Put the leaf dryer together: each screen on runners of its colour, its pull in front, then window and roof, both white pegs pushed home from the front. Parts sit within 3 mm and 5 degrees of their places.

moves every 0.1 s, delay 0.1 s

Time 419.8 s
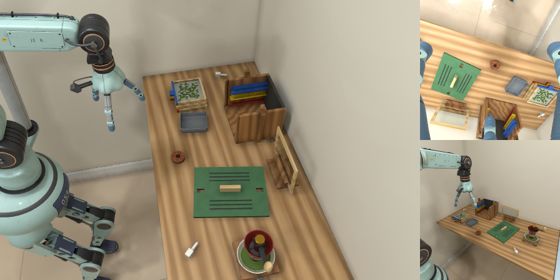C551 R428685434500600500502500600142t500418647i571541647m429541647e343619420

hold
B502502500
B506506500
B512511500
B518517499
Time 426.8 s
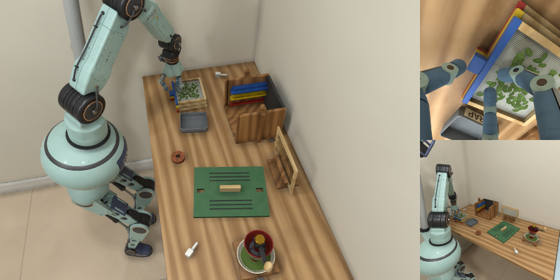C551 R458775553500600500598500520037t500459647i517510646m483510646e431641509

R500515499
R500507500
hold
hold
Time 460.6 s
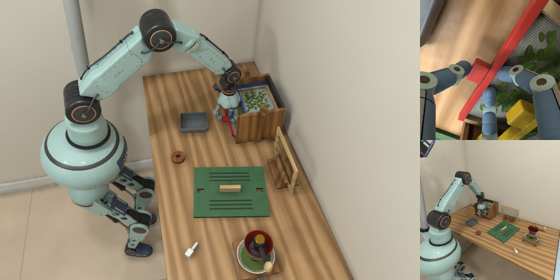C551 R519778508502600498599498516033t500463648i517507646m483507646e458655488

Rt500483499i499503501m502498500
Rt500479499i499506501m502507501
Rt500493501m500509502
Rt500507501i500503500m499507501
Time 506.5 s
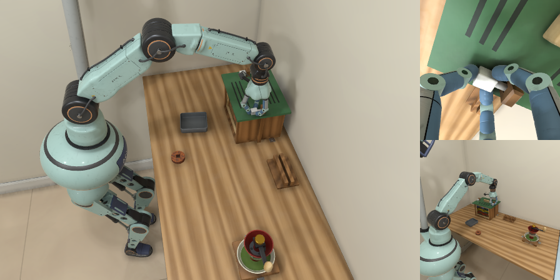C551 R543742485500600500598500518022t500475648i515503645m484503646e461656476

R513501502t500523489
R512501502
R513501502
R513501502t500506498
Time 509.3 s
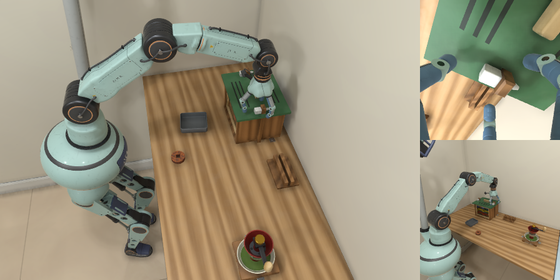C551 R545738485501600500598499518090t500447646i546526646m454526647e461656476

R477473495
R469475493
R466477493500500501500
R469479494
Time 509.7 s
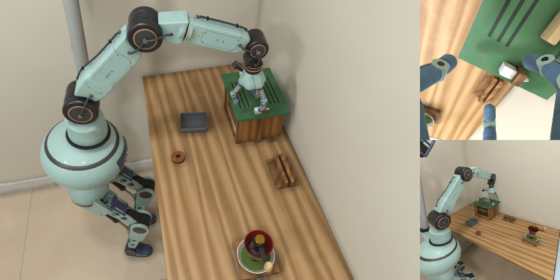C551 R534727483501600500598499518090t500447646i546526646m454526647e452645474

R477485495
R485490497
R492495499
hold
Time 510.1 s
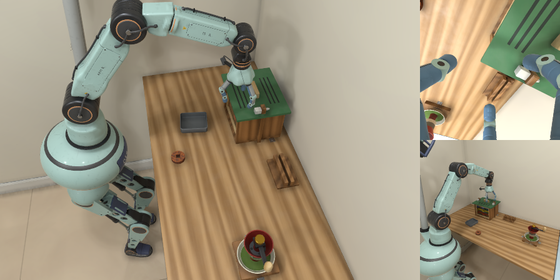C551 R525721481500600500598499518090t500447646i546526646m454526647e442637473

hold
hold
hold
hold
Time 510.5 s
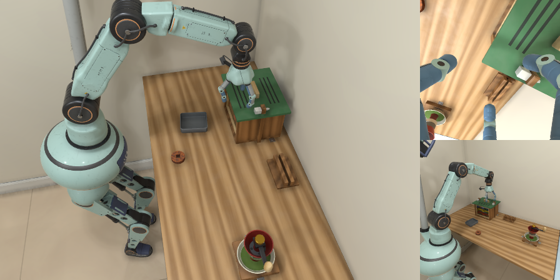C551 R525721481500600500598500518090t500447646i546526646m454526647e441636473

hold
hold
hold
hold
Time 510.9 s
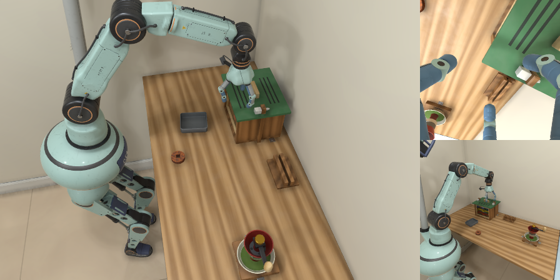C551 R525721481500600500598500518090t500447646i546526646m454526647e441636473

hold
hold
hold
hold
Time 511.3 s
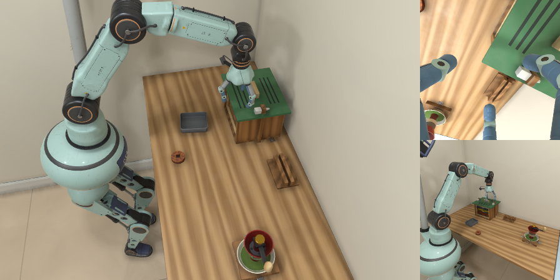C551 R525721481500600500598500518090t500447646i546526646m454526647e441636473

done
